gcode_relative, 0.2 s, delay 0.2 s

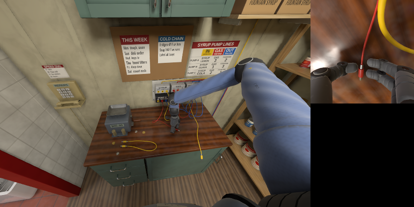R 699 -278 906, -1 -15 -99, 81 -58 7, 21, tips 0 -22 159, 15 21 160, -15 21 160. Base. Camera 142 -18 1734, 75 -10 -65, -13 -99 0

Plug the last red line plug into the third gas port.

G91 G1 X-0.4 Y-1.1 Z-1.9
